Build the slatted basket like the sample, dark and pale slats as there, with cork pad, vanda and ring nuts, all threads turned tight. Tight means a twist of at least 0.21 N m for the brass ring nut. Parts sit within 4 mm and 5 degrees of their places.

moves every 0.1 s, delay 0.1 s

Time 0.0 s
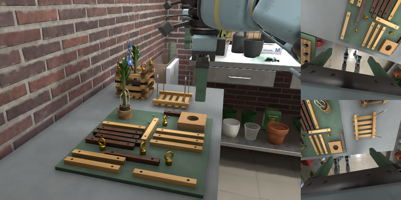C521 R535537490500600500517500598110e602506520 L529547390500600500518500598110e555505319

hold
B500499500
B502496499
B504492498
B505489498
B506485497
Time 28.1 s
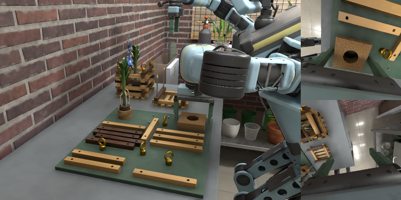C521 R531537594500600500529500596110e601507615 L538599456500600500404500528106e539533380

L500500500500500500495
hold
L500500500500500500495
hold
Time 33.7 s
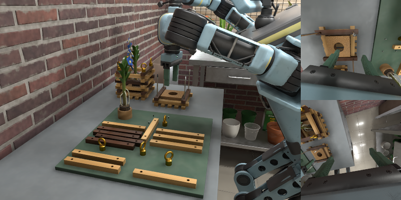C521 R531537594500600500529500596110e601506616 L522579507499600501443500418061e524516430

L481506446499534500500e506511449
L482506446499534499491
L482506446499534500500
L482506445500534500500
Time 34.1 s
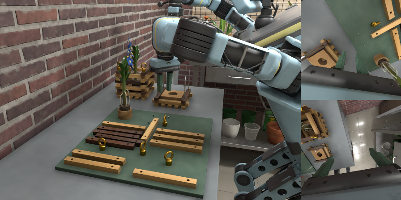C521 R531537594500600500529500596110e601506616 L513581483500600500410500456028e527521407

L482506446500534500500
L482507449499533500500e518512463
L484508452499531500500e518510469
L487511463499524500500
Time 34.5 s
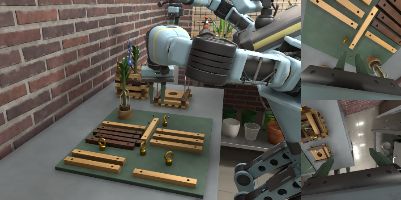C521 R531537594500600500529500596110e601506616 L505584460500600500400500505028e534528388

L493516480500513500500
L497514493500505500500
L499507498
hold
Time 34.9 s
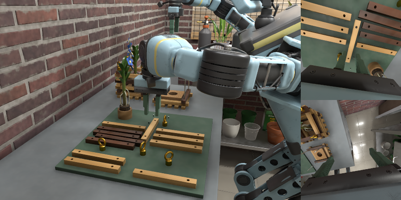C521 R531537594500600500529500596110e601506616 L502589449500600501404500528028e538533381

hold
L500507500
L500514501
L501520500
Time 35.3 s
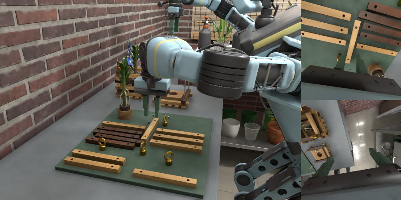C521 R531537594500600500529500596110e601506616 L502591449500600500404500528028e538533380

L501522500
L500519500
L500514500
L500508500
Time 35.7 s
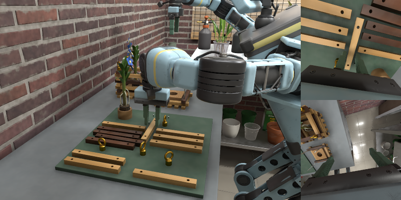C521 R531537594500600500529500596110e601506616 L502599449500600500404500528028e537537381

hold
hold
L500499500500500500472
hold
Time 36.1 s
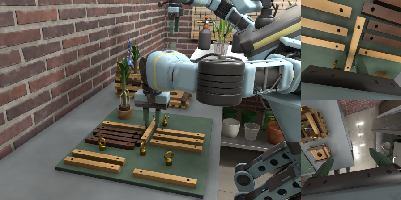C521 R531537594500600500529500596110e601506616 L502602449500600500404500528028e537537381

hold
hold
hold
hold
L500490500
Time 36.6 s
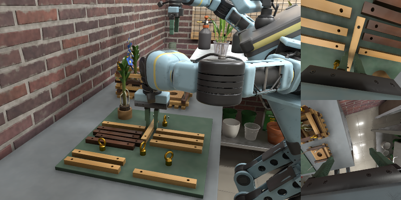C521 R531537594500600500529500596110e601506616 L502601449500600500404500528017e537537381

L501479503500502500500e500488503
L506472515500513500500
L513469528499525500500
L518470540499533500500
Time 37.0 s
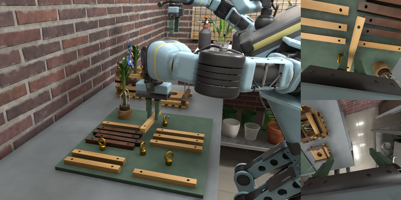C521 R531537594500600500529500596110e601507616 L504592453500600500409500541017e537533382

L520473547500539500500
L522476549500542499500
L522476548500542499500e485484538
L522476548500542500500e487483541
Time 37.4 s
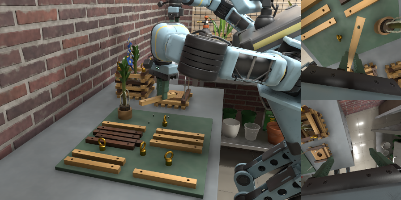C521 R531537594500600500529500596110e601506616 L513581473500600500447500585017e530528395

L521476548500541500500e489485543
L520478546500539499500e491489543
L518479542500536500500e494490540
L514484532501528500500e497492531
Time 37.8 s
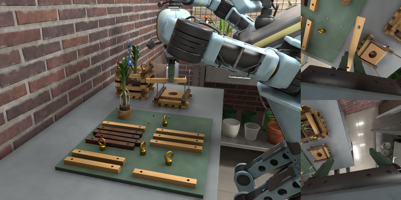C521 R531538594501600500529500596110e601506616 L521571491500600499499501600017e525521414

L510489521501519500500
L505495510500509500500
hold
hold
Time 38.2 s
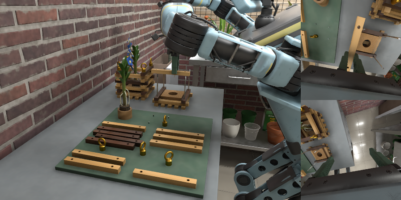C521 R531537594500600500529500596110e601506616 L525566501500600500529500596017e524518424

hold
hold
L502501505
L503502510
L504503512
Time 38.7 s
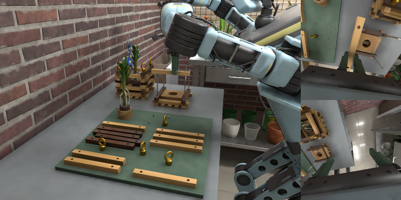C521 R531537594500600500529500596110e601506616 L526566502500600500529500596017e524518425

L504504511500499500500
L502505506
L500507502
L499505500
